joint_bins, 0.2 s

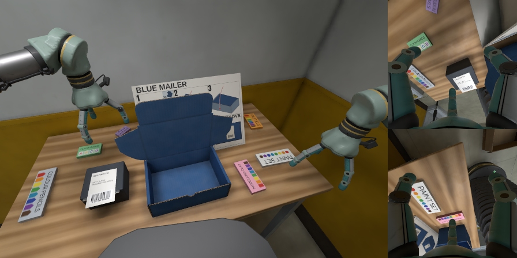R joints 77 82 -76 107 -119 108 29, 385 -454 867, -2 13 -99, -78 62 9, 142, tips 0 -82 147, 71 41 147, -71 41 147. L joints 105 36 -99 80 -115 112 -72, 570 241 960, 0 0 -100, 20 -98 0, 130, tips 0 73 146, 63 -37 146, -63 -37 146. Torso joints 282. Base. Camera 109 -12 1324, 74 -9 -67, -12 -99 0

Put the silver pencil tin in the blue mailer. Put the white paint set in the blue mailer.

157 105 98 118 125 129 86 255 128 128 128 128 128 128 128 128 128 129 128 128 128 128 128 128 235 128 128 128 128 128 128 128 128 128 127 128 128 128
